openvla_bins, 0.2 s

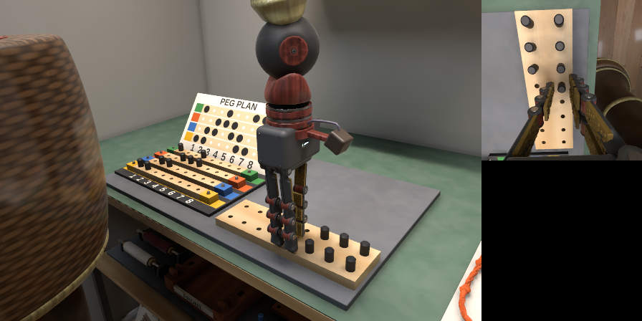R 80 110 583, 7 92 38, -67 33 -67, 26. Camera 386, -6 -92 -39

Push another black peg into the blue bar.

128 128 128 128 128 128 0
